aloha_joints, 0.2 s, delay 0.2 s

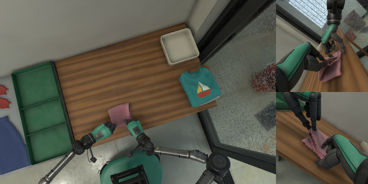R joints 62 69 -84 131 3 -46 89, 472 -130 23, 28 25 -93, 94 13 32, 26, tips 15 19 124, 15 76 125, 6 44 74, -10 40 66, -21 39 59. L joints 71 44 -82 105 113 -18 -65, 494 -57 82, 31 -51 -80, -1 84 -54, 0, tips 16 -36 125, 16 -53 126, 7 -45 63, -10 -43 56, -22 -42 51. Torso joints 203. Base. Camera 465 -191 1164, 16 -5 -99, -32 -95 0
[1.248, 0.769, -1.423, 1.833, 1.980, -0.321, -1.132, 0.00, 0.016, -0.036, 0.125, 0.016, -0.053, 0.126, 0.007, -0.045, 0.063, -0.010, -0.043, 0.056, -0.022, -0.042, 0.051, 1.080, 1.199, -1.474, 2.281, 0.054, -0.800, 1.557, 0.27, 0.015, 0.019, 0.124, 0.015, 0.076, 0.125, 0.006, 0.044, 0.074, -0.010, 0.040, 0.066, -0.021, 0.039, 0.059, 0.203, 0.000, 0.000, 0.000]

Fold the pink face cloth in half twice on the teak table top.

[1.246, 0.768, -1.421, 1.831, 1.982, -0.323, -1.133, 0.00, 0.015, -0.050, 0.121, 0.018, -0.040, 0.121, 0.007, -0.045, 0.063, -0.010, -0.043, 0.056, -0.022, -0.042, 0.051, 1.067, 1.193, -1.470, 2.278, 0.016, -0.806, 1.580, 0.21, 0.015, 0.023, 0.125, 0.015, 0.072, 0.125, 0.006, 0.044, 0.075, -0.010, 0.040, 0.067, -0.021, 0.039, 0.059, 0.203, 0.000, 0.000, 0.000]
